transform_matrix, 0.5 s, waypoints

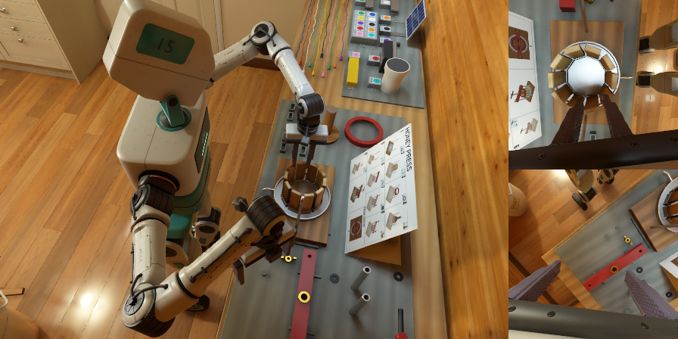R 360 -360 319, 0 0 -100, 79 61 0, 128. L 463 59 204, 0 -6 -100, -100 -3 0, 38. Base. Camera 365 -685 1178, -5 58 -81, 100 9 0
right matrix: -0.610 0.792 0.000 0.360 0.792 0.610 -0.002 -0.360 -0.002 -0.001 -1.000 0.319; gripper: 0.128
left matrix: 0.034 -0.999 -0.002 0.463 -0.998 -0.034 -0.059 0.059 0.059 0.004 -0.998 0.204; gripper: 0.038
base: 0.000 0.000 0.000

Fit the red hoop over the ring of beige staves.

right matrix: -0.610 0.792 -0.001 0.360 0.792 0.610 -0.003 -0.360 -0.002 -0.002 -1.000 0.319
left matrix: 0.540 -0.828 0.151 0.614 -0.797 -0.561 -0.224 0.188 0.270 0.001 -0.963 0.194
